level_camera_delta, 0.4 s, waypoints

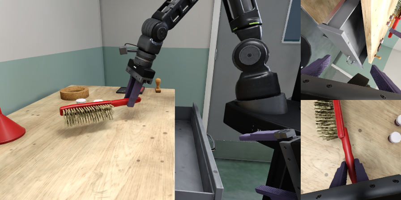R -76 231 677, -34 94 2, -52 -21 83, 21. L 243 277 381, -31 48 82, -26 -87 41, 110. Camera 1202, 0 32 95, 100 -1 0

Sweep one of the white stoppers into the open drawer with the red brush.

R477491600515486512479 L501500500
